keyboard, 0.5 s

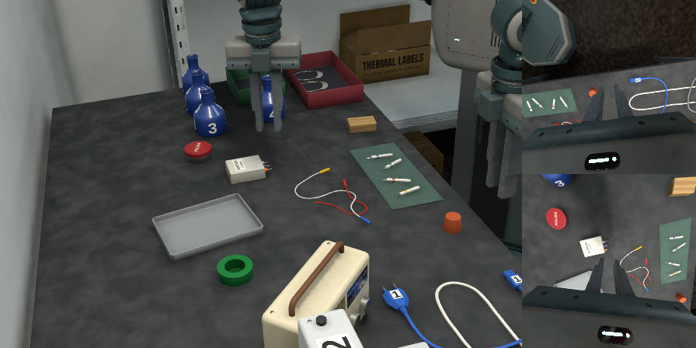R -25 564 1104, 0 100 0, 99 0 -14, 22. L 332 568 859, 0 100 0, 23 0 -97, 24. Camera 1488, -4 52 85, 100 7 0

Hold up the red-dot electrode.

R> d5 f22 w1 q6 L> a21 f11 w41 e42
